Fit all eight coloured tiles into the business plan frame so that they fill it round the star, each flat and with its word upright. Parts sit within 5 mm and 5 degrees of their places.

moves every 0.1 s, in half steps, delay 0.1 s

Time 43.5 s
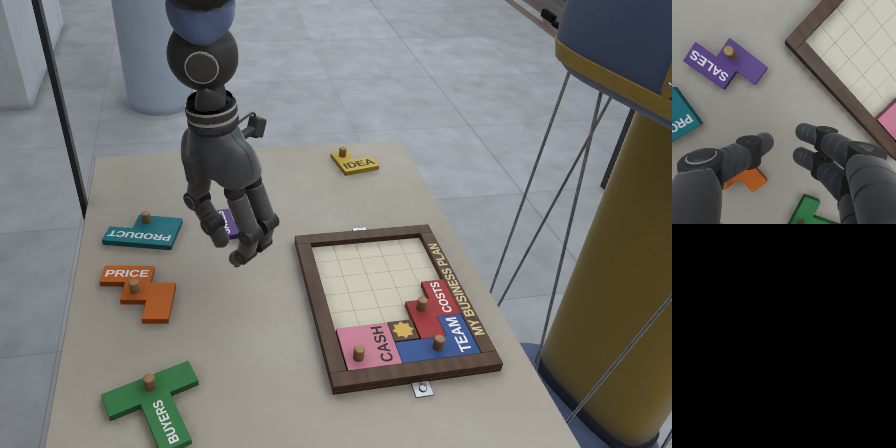C537 R468632415508600501580494441023t500477677i515522678m485522678e467504516

R407496577499494504500e502494559
R407498579e504490556
R412500573501496502500e504492545
R413506572501496502500
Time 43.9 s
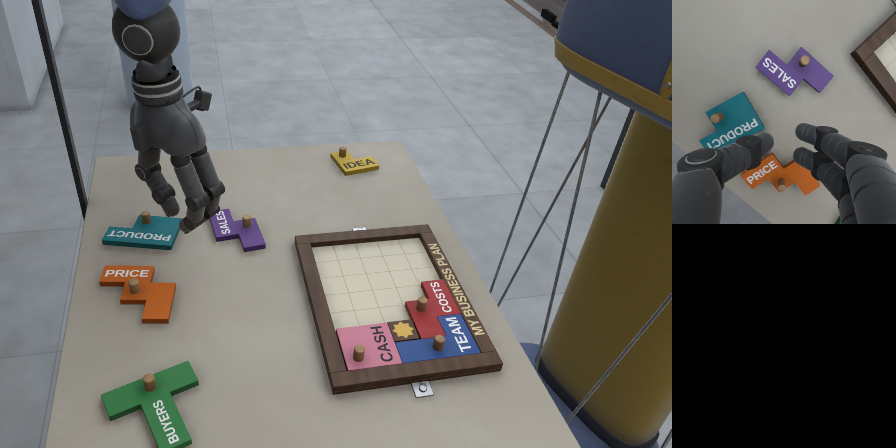C537 R448632431507600500582495444023t500477677i515522678m485522678e468502529

R428516558499496503500
R446528545
R471530526501498502500
R489522510
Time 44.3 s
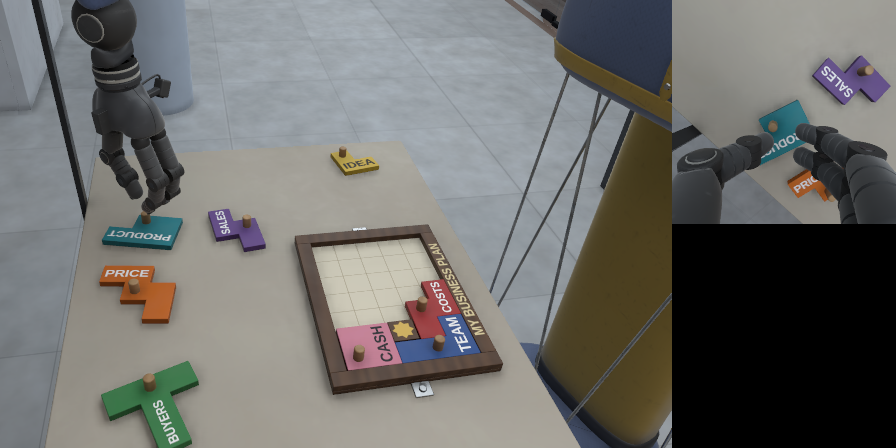C537 R433637443506600500584494446023t500477677i515522678m485522678e468505534

R500510500
hold
hold
hold
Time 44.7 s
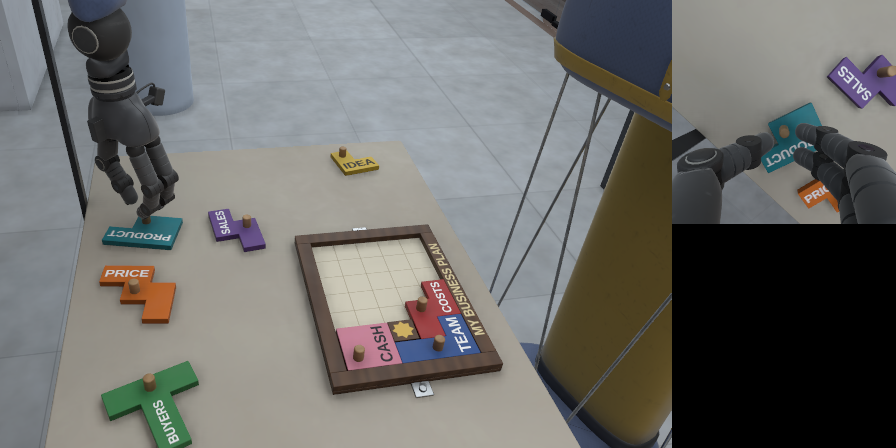C537 R432640444506600500584495446023t500477677i515522678m485522678e468506534

R499500496
R497506492
R500512494501500502500
R503512497
